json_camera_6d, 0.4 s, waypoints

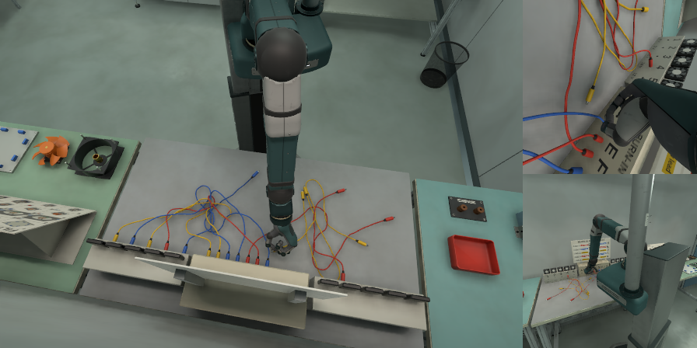R 35 249 861, -55 72 43, 83 54 15, 0, tips 18 40 105, 20 51 106, 7 44 65. Base. Camera 943, -1 -44 -90
{"arm": {"position": [0.035, 0.249, 0.861], "rotation": [0.119, -0.438, 0.891, 0.830, 0.537, 0.153], "gripper": 0.000, "thumb": [0.018, 0.040, 0.105], "index": [0.020, 0.051, 0.106], "middle": [0.007, 0.044, 0.065]}, "base": [0.000, 0.000, 0.000]}

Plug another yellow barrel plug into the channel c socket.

{"arm": {"position": [0.046, 0.255, 0.860], "rotation": [-0.089, -0.537, 0.839, 0.835, 0.419, 0.357], "gripper": 0.000, "thumb": [0.018, 0.048, 0.102], "index": [0.021, 0.044, 0.103], "middle": [0.006, 0.044, 0.070]}, "base": [0.000, 0.000, 0.000]}
